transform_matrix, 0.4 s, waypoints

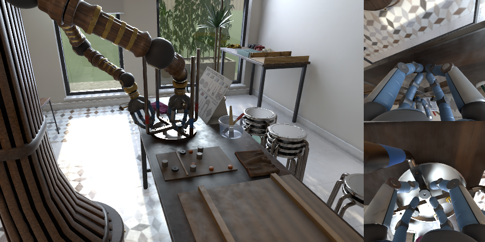R 649 103 70, 0 0 -100, -69 73 0, 48, tips 0 -34 179, 33 0 179, 0 34 179, -34 0 179. L 493 218 35, 35 -16 -92, -31 91 -27, 16, tips 0 18 179, 18 0 179, -1 -18 179, -18 0 179. Base. Camera 301 -1199 685, 24 88 -40, 96 -26 1
right matrix: -0.726 -0.688 -0.003 0.649 -0.688 0.726 0.001 0.103 0.001 0.002 -1.000 0.070; gripper: 0.048; thumb: 0.000 -0.034 0.179; index: 0.033 0.000 0.179; middle: 0.000 0.034 0.179; ring: -0.034 0.000 0.179
left matrix: -0.884 -0.309 0.351 0.493 -0.381 0.911 -0.157 0.218 -0.271 -0.273 -0.923 0.035; gripper: 0.016; thumb: 0.000 0.018 0.179; index: 0.018 0.000 0.179; middle: -0.001 -0.018 0.179; ring: -0.018 0.000 0.179
base: 0.000 0.000 0.000

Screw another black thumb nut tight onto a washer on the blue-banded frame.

right matrix: -0.785 -0.619 -0.004 0.650 -0.619 0.785 -0.001 0.102 0.004 0.002 -1.000 0.069; gripper: 0.022; thumb: 0.000 -0.020 0.179; index: 0.020 0.000 0.179; middle: 0.000 0.019 0.179; ring: -0.020 0.000 0.179
left matrix: -0.885 -0.311 0.347 0.493 -0.381 0.912 -0.155 0.219 -0.268 -0.269 -0.925 0.032; index: 0.017 0.000 0.179; middle: 0.000 -0.019 0.180; ring: -0.020 0.002 0.180
